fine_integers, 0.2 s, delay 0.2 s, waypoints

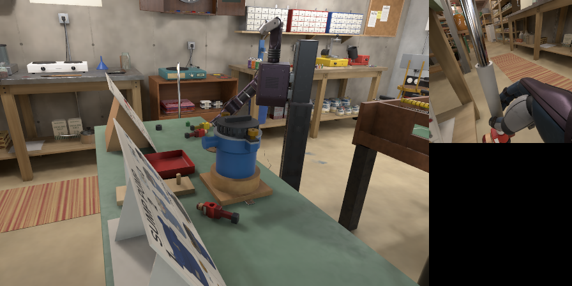R 553 66 522, 3 74 -67, 100 -8 -3, 16, tips 12 24 105, 21 51 106, 6 54 105, -9 36 47, -18 35 43. Base. Camera 30 1543 1245, 19 -91 -37, -98 -22 3
55324,6586,52152,-18015,-16462,-7685,1568,1249,2424,10452,2116,5136,10626,572,5367,10548,-863,3574,4677,-1817,3530,4304,0,0,0

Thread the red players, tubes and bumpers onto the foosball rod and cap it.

55444,6615,52298,-18033,-16442,-7707,4737,1248,570,10448,2013,7390,10513,569,7449,10454,-863,3374,5177,-1817,3330,4704,3,4,0
